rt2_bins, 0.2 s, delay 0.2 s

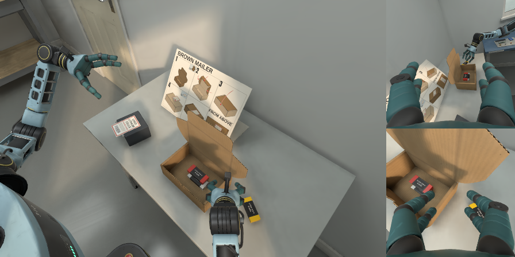R 543 -161 121, 56 41 -72, 59 -81 0, 57, tips 19 -36 131, 19 37 132, -19 36 131, -19 -37 131. L 473 315 382, 35 -92 -15, -90 -29 -33, 112, tips 19 66 131, 19 -66 131, -19 -66 131, -19 66 131. Base. Camera 259 -343 852, 42 47 -77, 71 -71 -5

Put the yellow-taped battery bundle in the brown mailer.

0 138 104 122 127 128 154 161 128 129 129 128 127 129 128 126 129 128 130 129 128 128 128 128 128 128 0 128 128 128 128 128 128 128 128 128 128 128 128 128 128 128
